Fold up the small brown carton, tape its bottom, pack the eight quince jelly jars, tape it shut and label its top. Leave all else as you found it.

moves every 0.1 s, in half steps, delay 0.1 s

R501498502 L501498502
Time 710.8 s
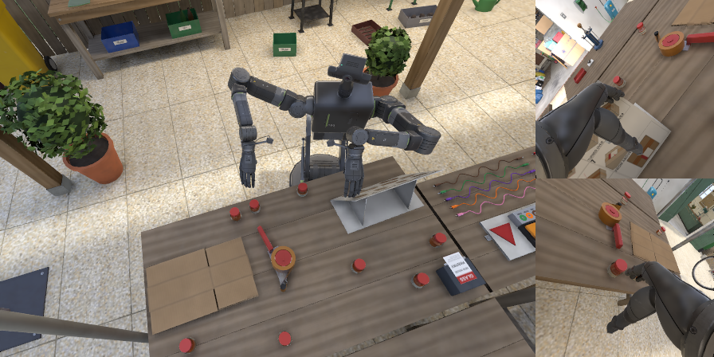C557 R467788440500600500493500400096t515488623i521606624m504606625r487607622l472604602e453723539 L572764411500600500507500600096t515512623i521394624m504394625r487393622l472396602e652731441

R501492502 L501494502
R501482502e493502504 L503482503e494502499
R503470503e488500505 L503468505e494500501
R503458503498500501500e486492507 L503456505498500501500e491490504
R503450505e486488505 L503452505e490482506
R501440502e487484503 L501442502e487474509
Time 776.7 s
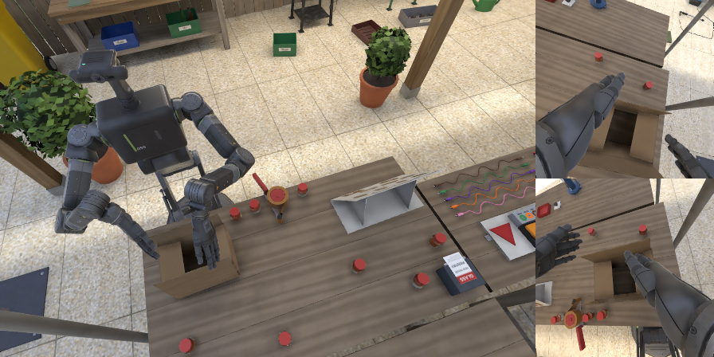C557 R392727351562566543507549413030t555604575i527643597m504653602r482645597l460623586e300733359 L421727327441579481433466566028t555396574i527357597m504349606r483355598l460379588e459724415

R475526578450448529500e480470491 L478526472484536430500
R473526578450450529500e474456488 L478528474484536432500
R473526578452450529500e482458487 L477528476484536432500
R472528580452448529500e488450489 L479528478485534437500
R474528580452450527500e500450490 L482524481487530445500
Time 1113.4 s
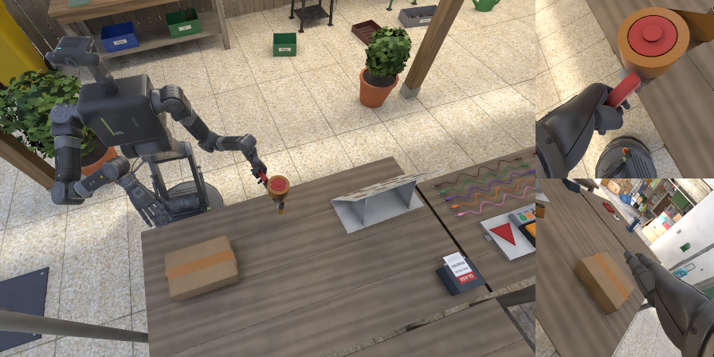C557 R378744374512598487569483429029t556604574i527643596m504653602r482648595l460625583e285736391 L468800440462583458415451479000t521431582i523431625m504465572r492470570l483472578e405784494

L500506502497502495500
L500516502
L499530504498502493500e491500527
L499536504498502491500e494498540
L499542506498504491500e491498537
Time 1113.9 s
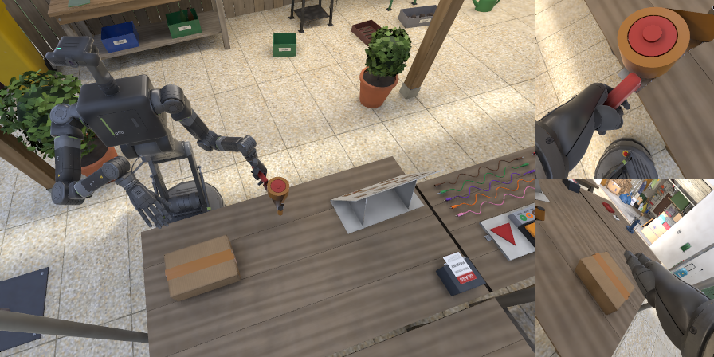C557 R378744374512598487569483429029t556604574i527643596m504653602r482648595l460625583e285736391 L468806440463583458414453481000t521431582i523431625m504465572r492470570l483472578e404784499

L499544504498504491500e484500525
L497546503e488496526
L497546503498502493500e496494534
L499540504e498494526
L500534502e493498511
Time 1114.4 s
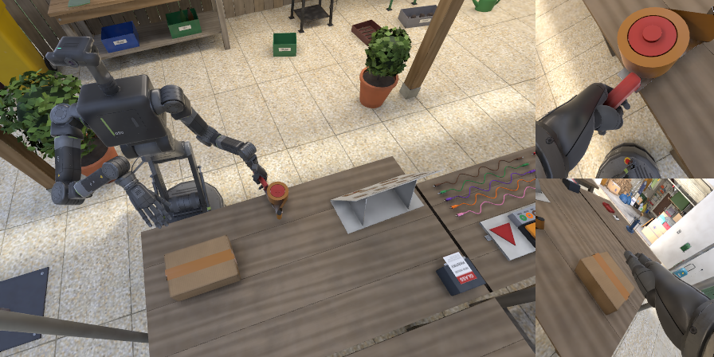C557 R378744374512598487569482429029t556604574i527643596m504653602r482648595l460625583e285736391 L468818441465584459412455483000t521431582i523431625m504465572r492470570l483472578e402783506

L498524500e492500500
L498516501
L498506501
hold
hold
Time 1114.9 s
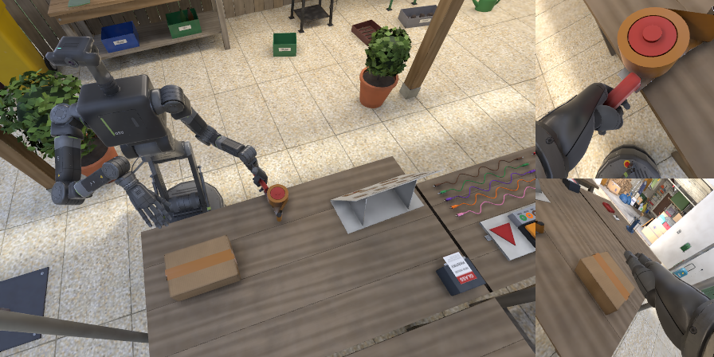C557 R378744374512598487569482429029t556604574i527643596m504653602r482648595l460625583e285736391 L468823441465584459412455483000t521431582i523431625m504465572r492470570l483472578e401783506

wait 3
L500494498
hold
L500496498
hold
hold
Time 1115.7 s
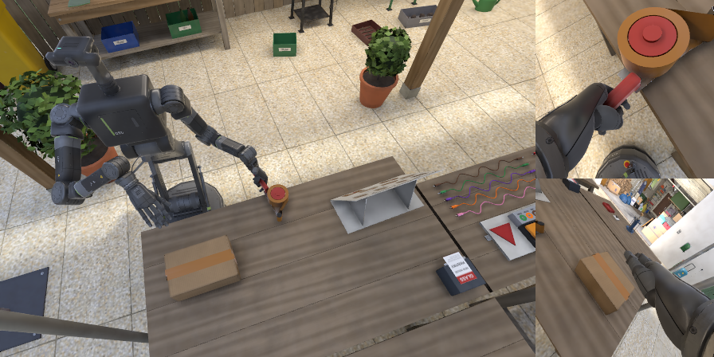C557 R378743374512598487569482429029t556604574i527643596m504653602r482648595l460625583e285736391 L468823441465584459412455483000t521431582i523431625m504465572r492470570l483472578e401783505

L498494500
L498496500500500498500t501495491i500505499m500500496r500500499l501500499
Lt501501500i500500499m499499500r500500499l500501500
Lt501502500i500499500m499498501r500499500l499500500
Lt501503500i500498500m499497501r500499501l499499501
Lt500504500i500498501m499497501r499498501
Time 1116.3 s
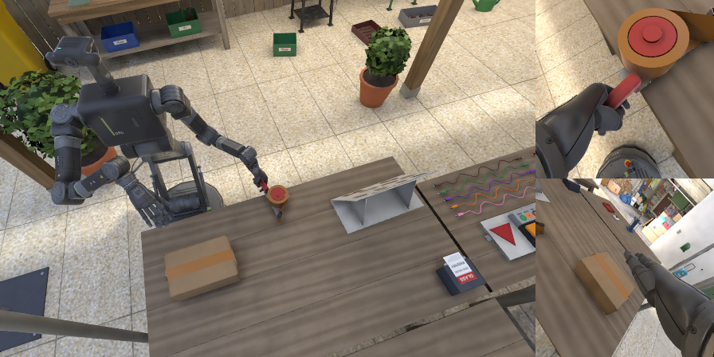C557 R378744374512598487569482429029t556604574i527643596m504653602r482648595l460625583e285736391 L468823441464584460412455483000t523432584i523429625m503464574r492469571l481472579e402783505

Lt500504500i500497500m499496504r499498504l499497503
Lt494526528i499489500m500481533r497482533l493474524
Lt492556539i499485500m502452549r495453547l492452529
Lt490577531i499482500m498431541r495430538l494443520
L499494506t497558512i499485500m498454517r499456517l496456503
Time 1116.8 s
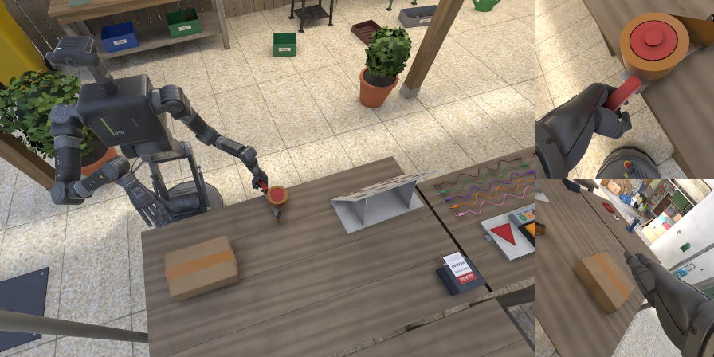C557 R378743374512598487569482429029t556604574i527643596m504653602r482648595l460625583e285736391 L468822441465585459412456483051t515482623i522413626m503419624r487425620l472425611e401783505

L500484510t501528500i499490500m500479501r500476502l501477495
L502470517t502506500i499493500r501493500l501490496
L504458524t501499501i500495500m501499500r500494500l501493497
L507450531t500498501
L506446532
